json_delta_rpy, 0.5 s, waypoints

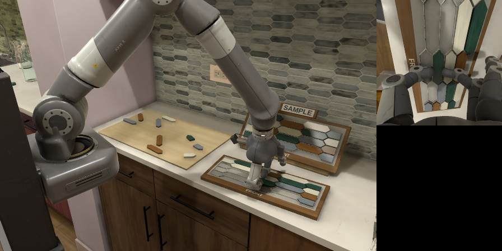R 549 -272 24, 12 3 -99, 95 29 13, 16, tips 0 -23 158, 30 111 168, 0 16 160, -30 111 167. Base. Camera -142 -779 620, 56 71 -43, 78 -63 -3

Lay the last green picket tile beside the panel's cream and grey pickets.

{"arm": {"position": {"x": -0.1, "y": 1.9, "z": 5.3}, "grip": 0.16, "thumb": {"thumb_x": 0.0, "thumb_y": -4.7, "thumb_z": -0.3}, "index": {"index_x": 0.0, "index_y": 1.5, "index_z": -1.0}, "middle": {"middle_x": 0.0, "middle_y": 6.1, "middle_z": 0.0}, "ring": {"ring_x": 0.0, "ring_y": 1.3, "ring_z": -0.9}}}
